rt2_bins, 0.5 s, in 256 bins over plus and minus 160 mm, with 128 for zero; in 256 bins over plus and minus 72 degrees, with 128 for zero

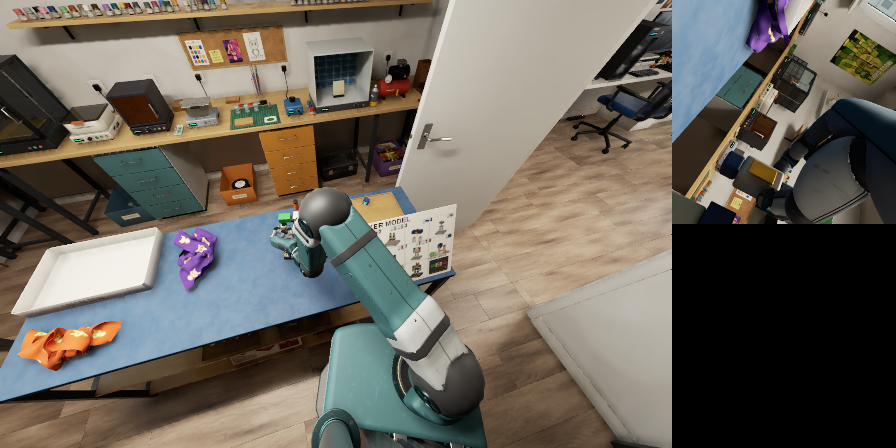R 493 452 972, 95 20 -23, -18 98 8, 8, tips 16 31 124, 16 63 125, 7 45 63. Base. Head 7 53. Camera 13 183 1686, 59 8 -80, 13 -99 0

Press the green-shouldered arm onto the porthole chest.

0 135 128 126 128 128 127 255 128 128 128 128 128 128 128 128 128 128 128 128 128 128
